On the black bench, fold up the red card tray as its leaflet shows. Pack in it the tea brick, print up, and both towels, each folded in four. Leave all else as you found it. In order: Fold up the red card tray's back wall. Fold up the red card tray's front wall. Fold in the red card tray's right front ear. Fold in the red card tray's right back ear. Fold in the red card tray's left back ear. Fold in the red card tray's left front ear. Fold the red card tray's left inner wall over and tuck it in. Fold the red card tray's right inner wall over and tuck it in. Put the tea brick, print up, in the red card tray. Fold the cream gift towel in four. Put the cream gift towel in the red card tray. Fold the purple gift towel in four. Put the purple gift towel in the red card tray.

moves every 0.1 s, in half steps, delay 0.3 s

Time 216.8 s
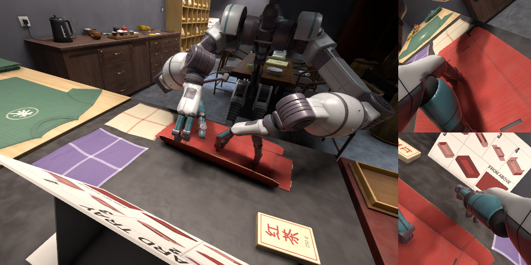C534 R501591383500600502467502405000t583618598i533600630m507605637e465584501 L549606380497600499589502455119t522513650i530372654m506370654e674564407

R500546504512500497500
R503534512510500496500
R505524516508500496500 Lm499507502
R507508518
R511502521
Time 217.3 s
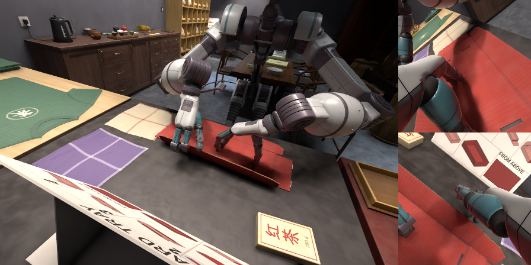C534 R501601384503599511468512406000t583618598i533600630m507605637e466586501 L549606380497600499589502455119t522513650i530372654m506370654e674564407

R513496521502500500500
R513500523i499499500
R511502521i499498500
R511504521 Lm498508502
R511508523
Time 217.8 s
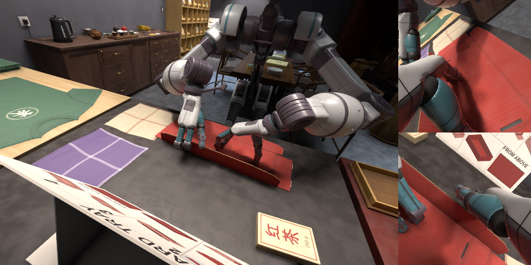C534 R504601390504599513467514406000t583618598i533602630m507605637e465587504 L549606380497600499589502455119t522513650i530372654m506370654e674564407

R511510523i500496499
R509514520i501495499
R509514516i501494499
R507516514i501493499
R506514510
